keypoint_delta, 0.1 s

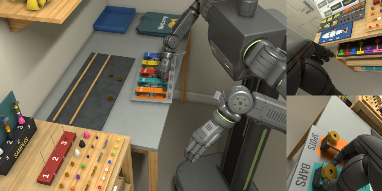R 98 1080 1323, 1 100 0, -43 0 -90, 11, tips 10 22 104, 14 54 105, 5 37 55, -8 34 50, -17 34 45. L 158 769 605, 0 100 0, 90 0 43, 81, tips 13 10 103, 18 -89 104, 3 -90 105, -11 -90 102, -24 -88 86. Base. Camera 1963, -1 67 74, 100 2 0

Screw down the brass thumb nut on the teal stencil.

R501499501501501484496501515t506514496i502488496m500500498r500500498l500500498 L501500500 B500500500
